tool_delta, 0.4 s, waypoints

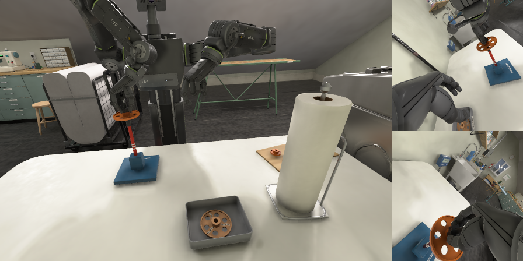R -262 209 604, 1 100 -1, -99 1 -16, 18, tips 15 22 104, 21 50 106, 5 54 105, -8 36 47, -18 35 43. L -9 165 540, 0 100 0, 84 0 55, 38, tips 13 -14 105, 20 -64 106, 5 -64 105, -9 -34 56, -18 -32 50. Base. Camera 487, -2 45 89, 100 4 0

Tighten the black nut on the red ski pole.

R496499499500499498501t500499500i500501500m500501500r500499500l501499501 L501501500500500500501t500500500m500500500r500500500l500500499 B500500500
